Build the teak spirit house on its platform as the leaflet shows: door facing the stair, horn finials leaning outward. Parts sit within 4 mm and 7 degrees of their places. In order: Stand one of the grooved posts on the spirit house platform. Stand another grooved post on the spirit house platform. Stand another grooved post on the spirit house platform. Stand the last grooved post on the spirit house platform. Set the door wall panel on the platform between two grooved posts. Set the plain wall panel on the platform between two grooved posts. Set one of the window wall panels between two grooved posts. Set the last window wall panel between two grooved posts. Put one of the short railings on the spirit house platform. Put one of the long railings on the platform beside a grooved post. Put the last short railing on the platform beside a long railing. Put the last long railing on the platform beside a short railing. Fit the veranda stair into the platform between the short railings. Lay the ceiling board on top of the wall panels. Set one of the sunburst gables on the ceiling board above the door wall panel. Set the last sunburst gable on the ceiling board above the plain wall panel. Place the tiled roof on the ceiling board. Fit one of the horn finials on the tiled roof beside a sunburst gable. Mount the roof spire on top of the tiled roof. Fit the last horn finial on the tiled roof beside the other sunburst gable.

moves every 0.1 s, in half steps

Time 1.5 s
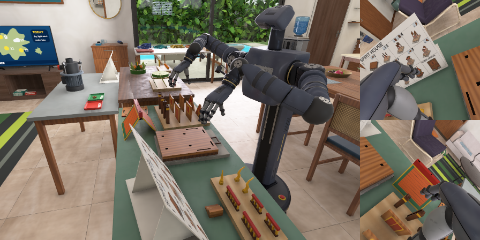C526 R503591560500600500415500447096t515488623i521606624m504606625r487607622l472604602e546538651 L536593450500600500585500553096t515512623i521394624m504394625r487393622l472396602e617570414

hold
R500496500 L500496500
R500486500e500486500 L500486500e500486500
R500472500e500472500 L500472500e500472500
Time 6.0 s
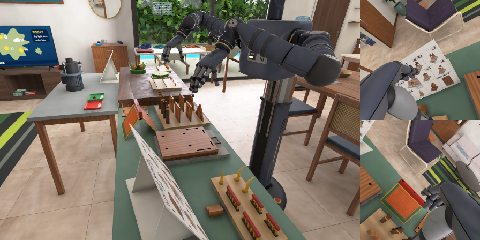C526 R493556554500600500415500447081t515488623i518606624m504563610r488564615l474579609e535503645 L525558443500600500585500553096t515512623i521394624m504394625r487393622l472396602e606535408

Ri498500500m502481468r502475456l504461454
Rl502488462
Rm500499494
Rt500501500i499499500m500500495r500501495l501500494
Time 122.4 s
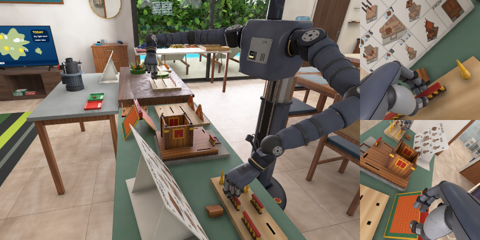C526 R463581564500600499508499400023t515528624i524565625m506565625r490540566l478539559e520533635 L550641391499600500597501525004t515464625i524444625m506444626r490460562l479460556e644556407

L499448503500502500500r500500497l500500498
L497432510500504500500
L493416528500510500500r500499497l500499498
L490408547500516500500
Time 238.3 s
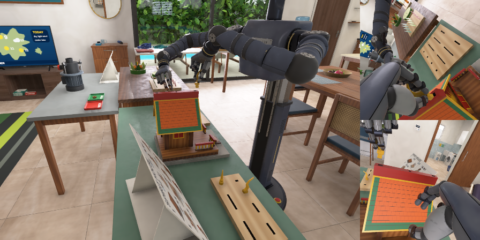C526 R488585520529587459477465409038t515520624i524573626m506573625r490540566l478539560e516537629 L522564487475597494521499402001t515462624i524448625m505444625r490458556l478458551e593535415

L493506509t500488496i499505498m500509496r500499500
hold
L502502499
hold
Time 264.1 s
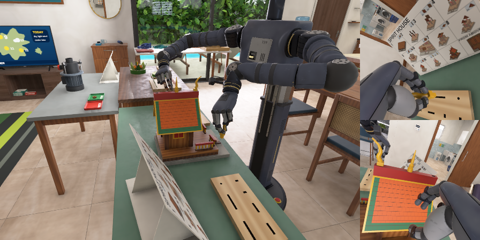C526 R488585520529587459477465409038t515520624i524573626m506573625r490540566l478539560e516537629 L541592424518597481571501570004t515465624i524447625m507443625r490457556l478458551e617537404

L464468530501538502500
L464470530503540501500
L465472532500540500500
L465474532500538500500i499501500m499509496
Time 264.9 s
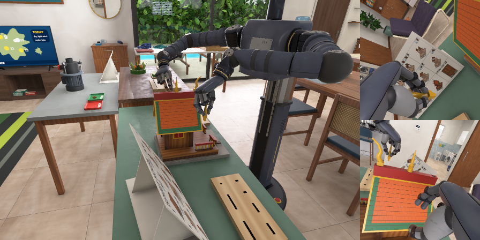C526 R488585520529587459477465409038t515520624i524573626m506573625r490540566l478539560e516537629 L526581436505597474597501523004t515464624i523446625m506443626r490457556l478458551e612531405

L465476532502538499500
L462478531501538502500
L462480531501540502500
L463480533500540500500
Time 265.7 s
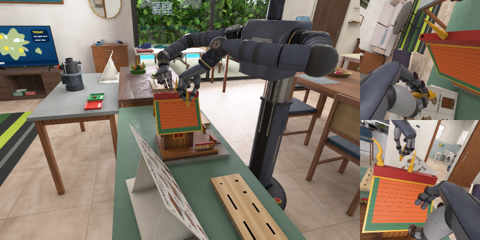C526 R488585520529587459477465409038t515520624i524573626m506573625r490540566l478539560e516537629 L508572451491597476593500463004t515464624i523446625m506443626r490457556l478458551e602527409

L462482531501540502500e470490516
L462484531500538500500
L462484531500538500500t498489496i500502499m500510495
L462486531500540500500
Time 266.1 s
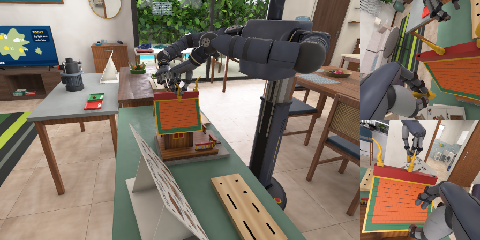C526 R488585520529587459477465409038t515520624i524573626m506573625r490540566l478539560e516537629 L500568458484597480578500438004t515464624i523446625m506443625r490457556l478458551e595526413

L462486531500540500500
L462486531500540500500
L461488532501538502500
L461488532501538502500
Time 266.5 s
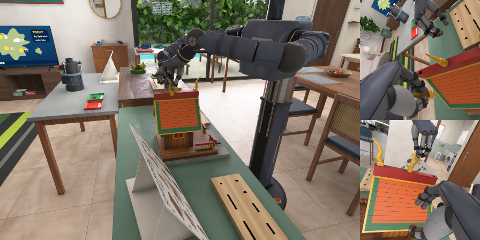C526 R488585520529587459477465409038t515520624i524573626m506573625r490540566l478539560e516537629 L491565465479597486557500418004t515465624i523447625m507444625r490457556l478458551e585528420

L461490532500540500500i500501500
L459490532500540500500
L453492539500536500500
L449496540498532501500
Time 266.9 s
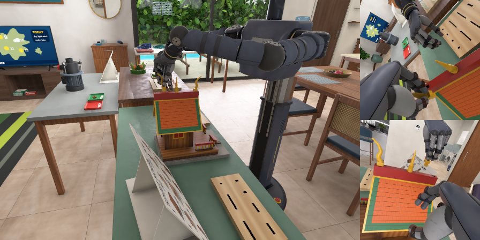C526 R488585520529587459477465409038t515520624i524573626m506573625r490540566l478539560e516537629 L482563472476597493532501405004t515465624i523447625m507444625r490457556l478458551e573529433

L456504538498524501500
L466512530498512501500e466486557
L481510513499504503500
hold
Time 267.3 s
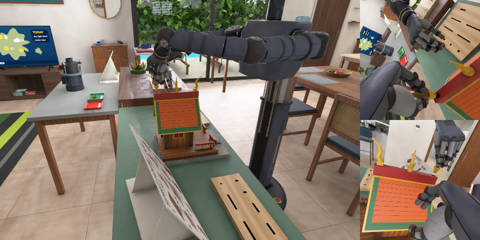C526 R488585520529587459477465409038t515520624i524573626m506573625r490540566l478539560e516538629 L475565479475597494521500402004t515465624i523447625m507444625r490457556l478458551e565526446

hold
Lt499488496i500499500
hold
L501506504502496499500
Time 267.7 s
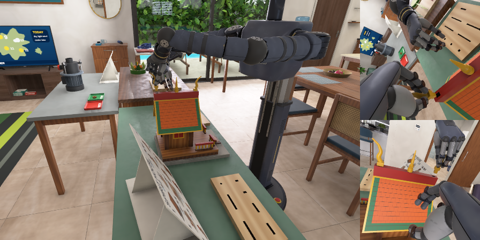C526 R488584520529587459477465409038t515520624i524573626m506573625r490540566l478539560e516538629 L475565478474596495521500402004t515465624i523446625m507444625r490457556l478458551e566526446

L503512503504492500500
L504512499
L503508497
L500504500
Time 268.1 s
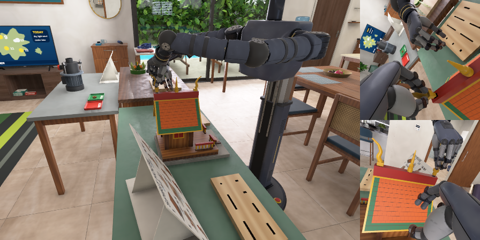C526 R488584520529587459477465409038t515520624i524573626m506573625r490540566l478539560e516538629 L475567479474597496524502403004t515464624i523446625m507444625r490457556l478458551e567529443

L499504503
L501508502
L502512499
L501510497500498500500
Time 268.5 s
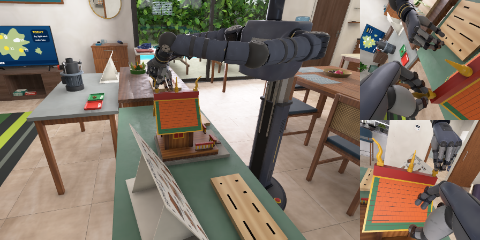C526 R488585520529587459477465409038t515520624i524573626m506573625r490540566l478539560e516538629 L475569479474597496524502403004t515464624i523446625m507444625r490457556l478458551e567530443

L500504500i500501500m498511494
hold
hold
hold
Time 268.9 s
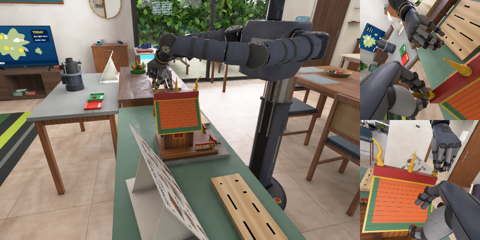C526 R488585520529587459477465409038t515520624i524573626m506573625r490540566l478539560e516538629 L475569479474597495525502403004t515465624i523446625m505444625r490457556l478458551e567530443

L502506499500506500500
L502514499500510500500
L500514500500508500500
L498508501t499491497m500508496
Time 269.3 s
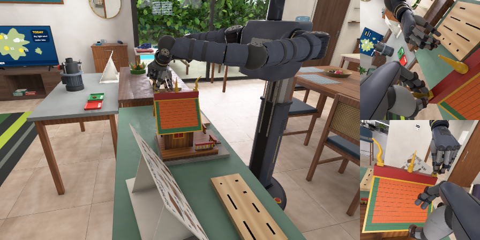C526 R488585520529587459477465409038t515520624i524573626m506573625r490540566l478539560e516538629 L475572479474597497520502402004t515465624i523446625m505444625r490457555l478458551e566531445

Lt500497499m500503499
Lt500501500i500499500m500499500
Lt500502500i500497500m500498500
Lt500503500i500495500m500496500
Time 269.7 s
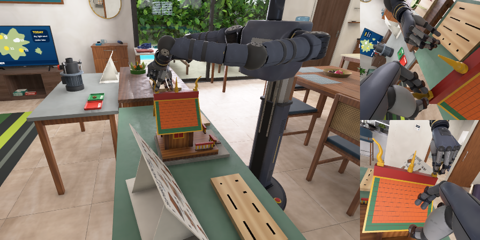C526 R488584520529587459477465409038t515520624i524573626m506573625r490540566l478539560e516538629 L475572479474596497520502402007t515467624i523447625m506443625r490457555l478458551e566531445

Lt500504500i500494501m500496500
Lt500509500i501485501m500491500r500502504l500502504
Lt500506500i501485500r500501503l500501503
Li500491500r500502507l501502506
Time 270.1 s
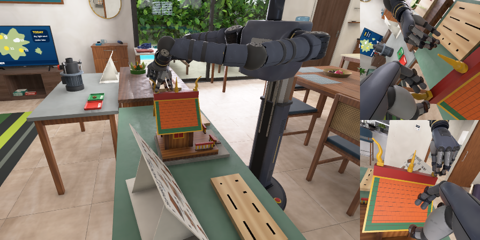C526 R488585520529587459477465409038t515520624i524573626m506573625r490540566l478539560e516538629 L475572479474597497520502402025t515474624i524433625m506435625r490458558l478460554e566531445

Li500499500m501498500r500501503l501500503
R500496500 L502496499r500500502l500500503
R496484506501500502500 L502480499r500500502l500500502
R491472516503498503500 L500458500
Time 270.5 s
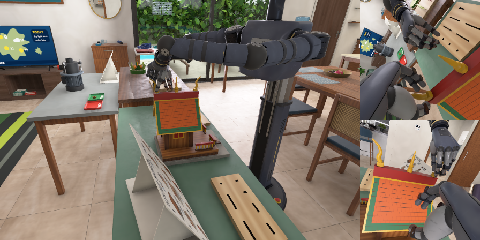C526 R488584520529587459477465409038t515520624i524573626m506573625r490540566l478539560e516537630 L475571479474597497520502402027t515475624i524432625m506433625r490459562l478460557e566530445

R482464532507494508500 L502430499r500500502
R472464551513490512500 L509416495r500500502l501500501e499454498
R462470565519488516500e510472515 L531428467501494497500e527460458
R456478576521486518500 L558454438502486495500
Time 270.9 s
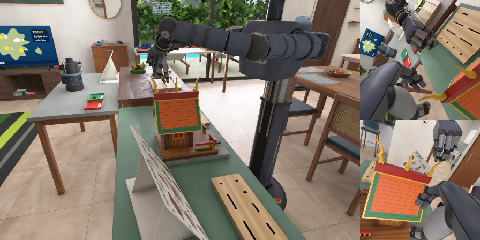C526 R482577531523592469486471405038t515520624i524573626m506573625r490540566l478539560e518533632 L478555477475597496521502402027t515475624i524432625m507433625r490459565l479460559e568522442

R454484577522486520500 L574474417504480494500r500501501l500501501
R456490576523486521500t500496500i500504499m500505500 L579486413506476493500
R455498579525486521500t500487500i500513499m500513500 L578492418505474492500r500501501e580500417
R453504581522486520500t500480500i500520500m500521500 L576494423505474490500
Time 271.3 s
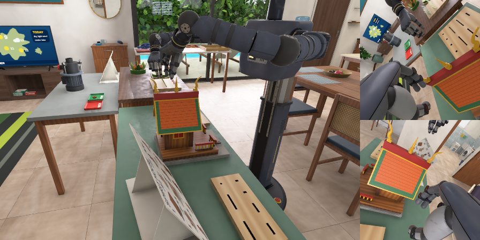C526 R473575546512598484497484401042t515518624i524575625m506575625r490540566l478539560e519530635 L492552461479598496536504407027t515475624i524432625m507433625r490460565l478461560e584523422

R458514575520486518500 L576496423505474492500
R464520564519488516500m500509500 L576498418505474492500
R475526543512492510500 L578500416505474492500e586500451
R486526525506496504500 L576502416505474492500t500505500i500495500m500494500e583498459
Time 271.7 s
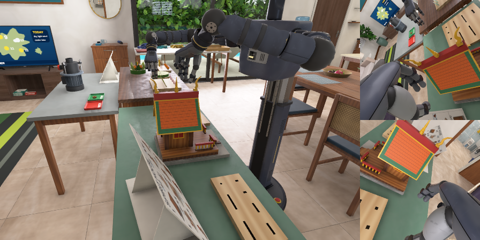C526 R464579562501600499508499400079t515500624i524594625m506594625r490540566l478539560e520530635 L510551442486599496555504417027t515475624i524432625m507433625r490460566l478461560e603523409

R493520511 L576504418505474492500t500513500i500486500m500486500e583500465
L576506418503474490500t500521500i500479500m500479500
L576508418503474490500t500522500i500479500m500479500
L575508419505474492500t500515500i500486500
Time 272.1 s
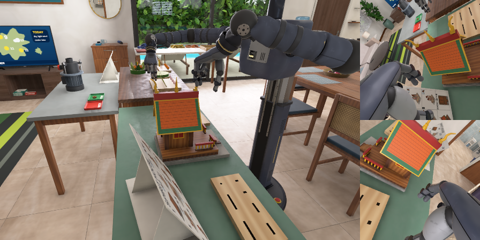C526 R463581564500600500509500400080t515499624i524594625m506594625r490540566l478539560e520529635 L527552424493600496571503429066t515493624i524412626m507413626r490460566l478461560e621524402

L576512418505474492500
L575518419504476492500
Re501500502 L570522425504478492500e571500495
L563526434504482494500
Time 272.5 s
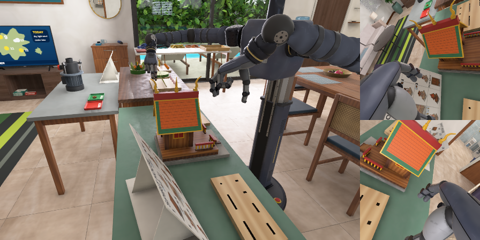C526 R463581564500600500509500400080t515499624i524594625m506594625r490540566l478539560e520529635 L541555409498600499581501442080t515501624i524406626m507406625r490460566l478461560e637525400

L546528451501488497500
L527528469501494497500
L512520485
hold
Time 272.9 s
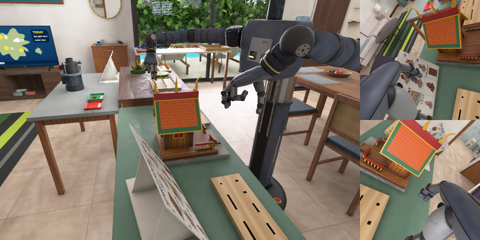C526 R463581564500600500509500400080t515499624i524594625m506594625r490540566l478539560e520529635 L550561400500600501586500448080t515501624i524406626m507406625r490460566l478461560e644527401

hold
L501498502
hold
hold
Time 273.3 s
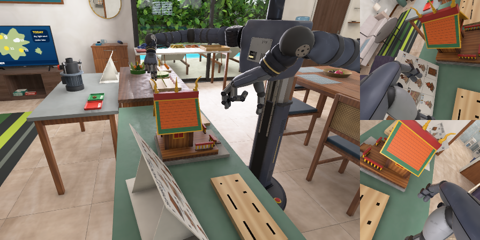C526 R463581564500600500509500400080t515499624i524594625m506594625r490540566l478539560e520529635 L550561400500600501585500448080t515501624i524406626m507406625r490460566l478461560e644527401

hold
hold
hold
hold
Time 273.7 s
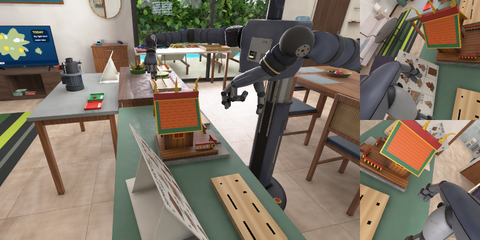C526 R463581564500600500509500400080t515499624i524594625m506594625r490540566l478539560e520529635 L550561400500600501585500448080t515501624i524406626m507406625r490460566l478461560e644527401

hold
hold
hold
hold
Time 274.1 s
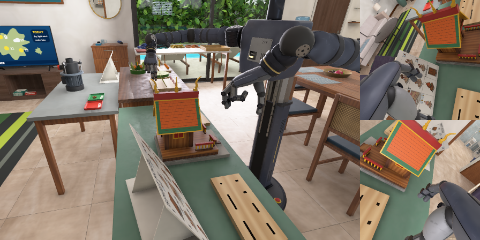C526 R463581564500600500509500400080t515499624i524594625m506594625r490540566l478539560e520529635 L550561400500600501585500448080t515501624i524406626m507406625r490460566l478461560e644527401

done
